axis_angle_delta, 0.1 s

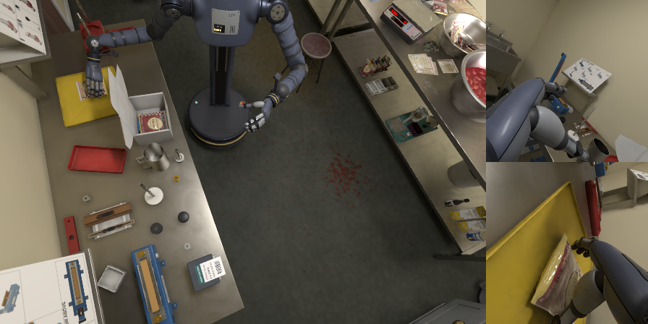R 233 -690 867, 23 -50 -84, 93 37 3, 96, tips 15 -25 115, 21 118 116, 4 119 117, -13 120 114, -27 114 95. L 560 76 1170, 20 -97 -17, -94 -15 -29, 96, tips 15 12 123, 21 -106 124, 4 -106 125, -13 -107 122, -28 -104 102. Base. Camera 1079 -51 2062, -33 12 -94, 4 99 11

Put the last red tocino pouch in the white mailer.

right position: 0.0 0.0 0.0; rotation: 0.93 0.36 0.00 1.3; thumb: 0.0 0.1 0.0; index: 0.0 -0.1 0.1; middle: 0.0 -0.1 0.0; ring: 0.0 -0.1 0.0; little: -0.1 0.2 -0.2
left position: 0.0 0.0 0.0
base: 0.0 0.0 0.0
